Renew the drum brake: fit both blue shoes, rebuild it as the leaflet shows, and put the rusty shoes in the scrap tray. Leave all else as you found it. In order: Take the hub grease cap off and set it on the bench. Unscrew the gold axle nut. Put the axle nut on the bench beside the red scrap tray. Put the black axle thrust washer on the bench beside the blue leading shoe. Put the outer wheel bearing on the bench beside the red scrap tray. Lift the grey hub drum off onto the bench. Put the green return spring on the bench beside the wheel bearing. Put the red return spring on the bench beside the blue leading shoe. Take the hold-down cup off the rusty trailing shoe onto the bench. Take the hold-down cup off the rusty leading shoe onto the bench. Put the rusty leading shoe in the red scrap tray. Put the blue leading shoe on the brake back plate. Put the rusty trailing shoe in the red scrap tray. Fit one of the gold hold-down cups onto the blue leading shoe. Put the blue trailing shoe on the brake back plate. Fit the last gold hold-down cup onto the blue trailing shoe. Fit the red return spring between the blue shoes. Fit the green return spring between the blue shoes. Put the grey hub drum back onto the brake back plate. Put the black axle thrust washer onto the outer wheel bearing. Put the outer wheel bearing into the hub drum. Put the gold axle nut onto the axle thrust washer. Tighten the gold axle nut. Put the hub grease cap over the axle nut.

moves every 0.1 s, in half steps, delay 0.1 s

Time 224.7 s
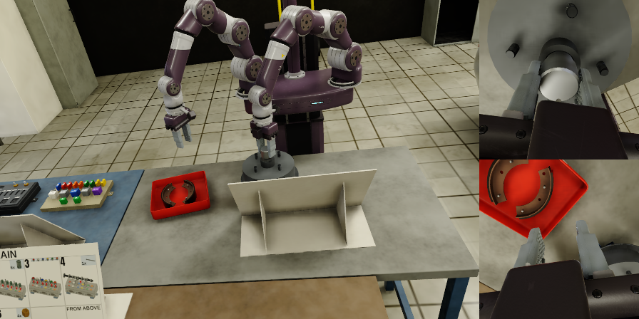C533 R422673556500600500552500586040e457563586 L497688546500600500432500573042e536580573

L502510502
L502510502
L502508502
L504508502
L504512502
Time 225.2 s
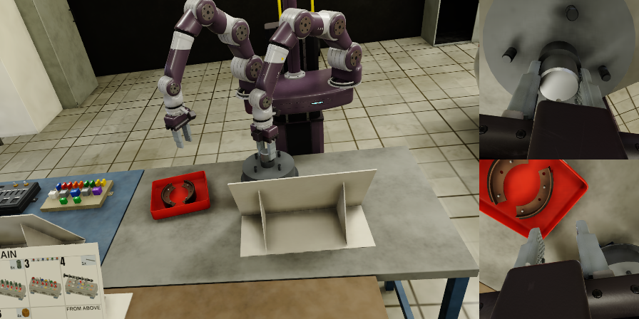C533 R422673556500600500552500586040e457563586 L497691546499600500432500573042e535581572

L504514502
hold
L504510502500500500500
hold
L504508502
hold
hold
R502498500 L502498500
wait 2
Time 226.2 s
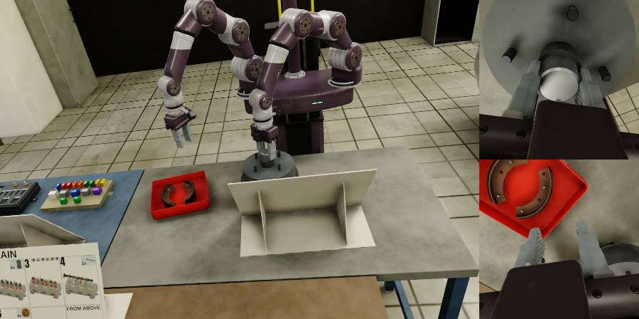C533 R422673556500600500552500586040e457563586 L497691546499600500432500573042e535582572

hold
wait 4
L502498502500500500518
hold
hold
hold
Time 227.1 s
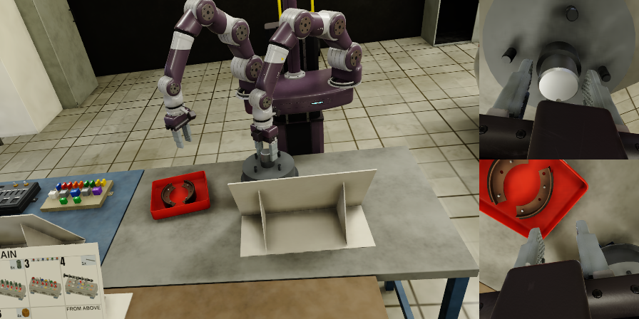C533 R422673556500600500552500586040e457563586 L497691546499600500432500573060e535581572

L504496502
L504482502
L506466503
L516450504
L534442504
L566452507
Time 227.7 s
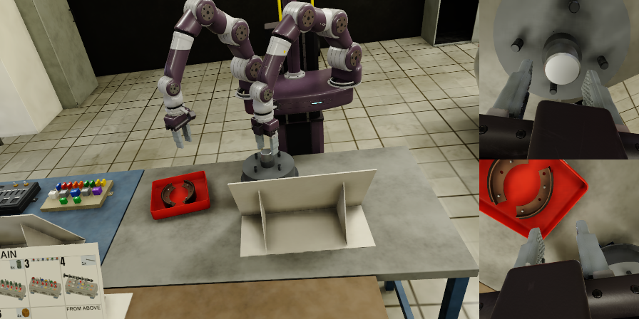C533 R422673556500600500552500586040e457563586 L499683546499600500432500573060e538577574

L593468512
L605480513
L609486512
L609490512
L607490511
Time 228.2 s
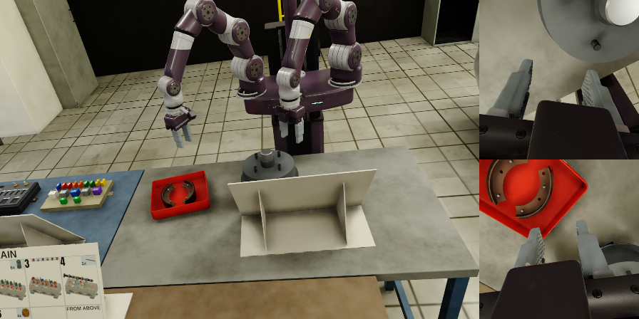C533 R422673556500600500552500586040e457563585 L524676548498600500432499573060e554565579

L609490512
L611488512
L611490514
L603490513500500496500
Re500502500 L584492509e533484510
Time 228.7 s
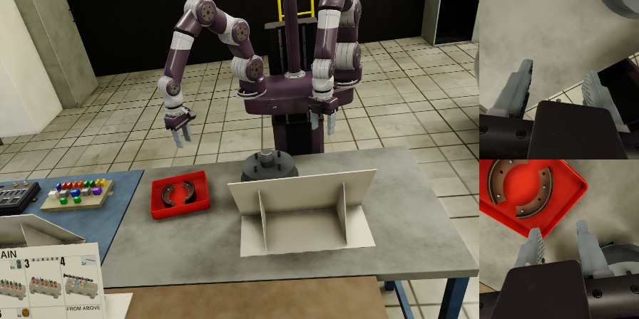C533 R422673556500600500552500586040e456563585 L552674551498600500432499573060e570559585

L558494506
L530498505
L512500503
hold
hold
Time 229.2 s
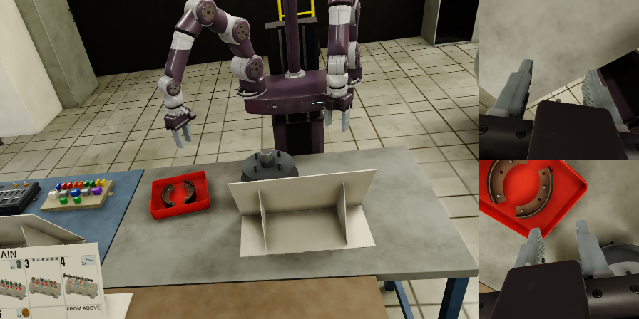C533 R422673556500600500552500586040e457563586 L562673552499600500432500573060e575557587

hold
hold
hold
hold
hold
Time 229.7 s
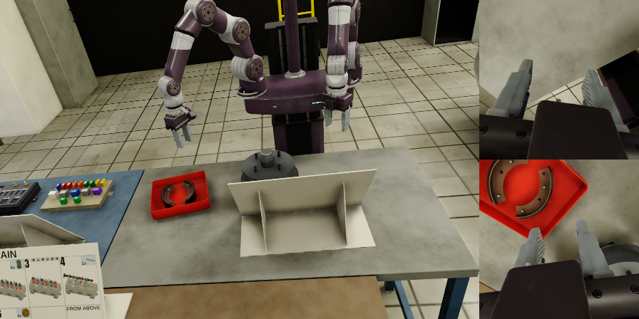C533 R422673556500600500552500586040e457563586 L563673552500600500432500573060e575557587

hold
hold
hold
hold
hold
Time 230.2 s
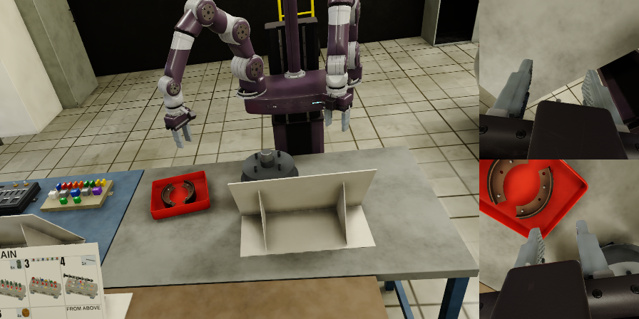C533 R422673556500600500552500586040e457563586 L563673552500600500432500573060e575557586

done
